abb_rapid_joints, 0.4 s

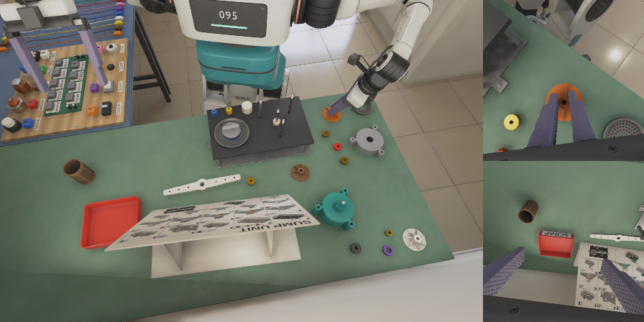R joints 151 75 -112 116 -72 91 -154, 418 -320 1125, 46 14 -88, -30 95 0, 128. L joints 93 121 -106 139 -81 85 -99, 156 359 828, -15 -32 -94, -91 42 0, 18. Torso joints 302. Base. Camera 769 166 1572, -43 -11 -90, -18 98 -3
T_ROB_R: MoveAbsJ [151.1,74.9,-111.7,116.4,-71.6,90.6,-154.5], vmax, fine, tool0;
T_ROB_R: g_MoveTo 128.0;
T_ROB_L: MoveAbsJ [93.0,121.1,-105.9,138.6,-80.5,85.2,-98.7], vmax, fine, tool0;
T_ROB_L: g_MoveTo 17.9;
Set_torso [302.5];
Set_base [0.0,0.0,0.0];

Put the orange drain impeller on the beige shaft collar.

T_ROB_L: MoveAbsJ [95.2,116.0,-97.3,140.8,-72.9,89.7,-88.7], vmax, fine, tool0;
T_ROB_L: g_MoveTo 0.2;
Set_base [0.2,0.0,0.0];
